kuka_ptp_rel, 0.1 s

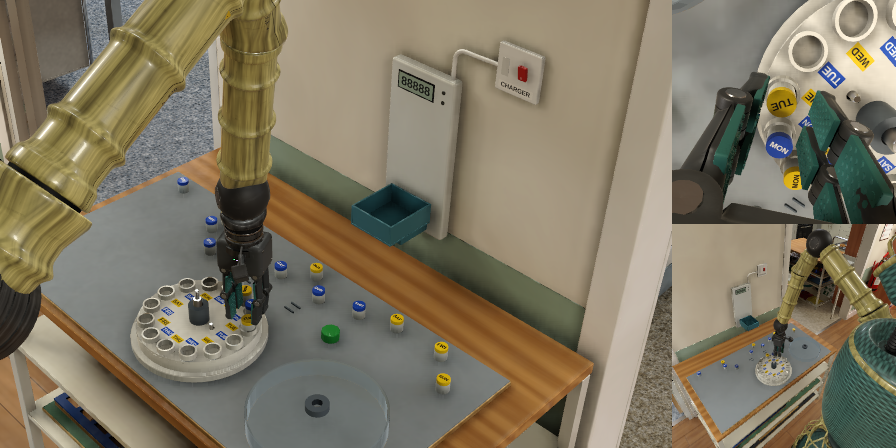R joints 127 4 12 119 -54 -15 38, 609 -148 104, 0 0 -100, -31 95 0, 34. Torso joints 704. Base. Camera -396 -1066 1243, 66 48 -58, 60 -80 2

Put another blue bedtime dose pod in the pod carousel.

PTP_REL {A1 -0.38, A2 -0.49, A3 1.35, A4 -1.41, A5 1.19, A6 -1.41, A7 0.16}
